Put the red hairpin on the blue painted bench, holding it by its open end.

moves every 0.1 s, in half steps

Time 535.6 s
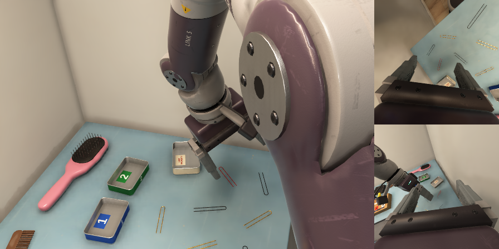C538 R545584393424550542553509584094e603494338 L521620381534593516417538459094e513511331

hold
hold
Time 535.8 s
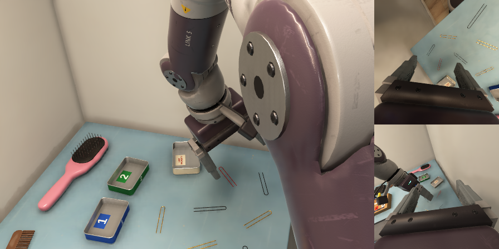C538 R545584393424550542553509584094e603494338 L521620381534593516417538459094e513511331

done
